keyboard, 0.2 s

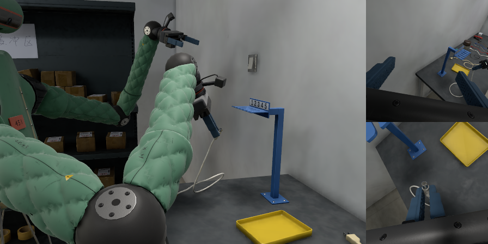R 94 185 823, 47 87 12, -12 19 -97, 10. L 25 -103 1285, 79 31 -53, -59 13 -80, 110. Camera 1223, 0 19 98, 100 0 0

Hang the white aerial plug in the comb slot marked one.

R> d10 r31 w20 k3 q6 l6 x10
